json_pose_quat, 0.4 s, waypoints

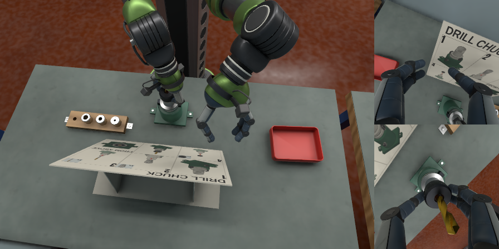R 416 289 153, -6 -20 -98, -29 -93 21, 42, tips 0 -30 144, 12 30 147, -12 28 146. L 495 514 273, 41 29 -86, 65 -76 6, 44, tips 0 32 145, 12 -30 147, -12 -30 147. Base. Camera 681 542 762, -31 -22 -93, -52 85 -3
{"right": {"position": [0.416, 0.289, 0.153], "rotation": [0.104, 0.983, -0.150, -0.016], "gripper": 0.042, "thumb": [0.000, -0.030, 0.144], "index": [0.012, 0.030, 0.147], "middle": [-0.012, 0.028, 0.146]}, "left": {"position": [0.495, 0.514, 0.273], "rotation": [0.064, -0.904, -0.339, -0.253], "gripper": 0.044, "thumb": [0.000, 0.032, 0.145], "index": [0.012, -0.030, 0.147], "middle": [-0.012, -0.030, 0.147]}, "base": [0.000, 0.000, 0.000]}

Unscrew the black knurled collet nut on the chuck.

{"right": {"position": [0.414, 0.288, 0.154], "rotation": [0.101, 0.941, 0.321, 0.035], "gripper": 0.027, "thumb": [0.000, -0.002, 0.133], "index": [0.012, 0.005, 0.139], "middle": [-0.012, 0.005, 0.139]}, "left": {"position": [0.495, 0.513, 0.273], "gripper": 0.045}}
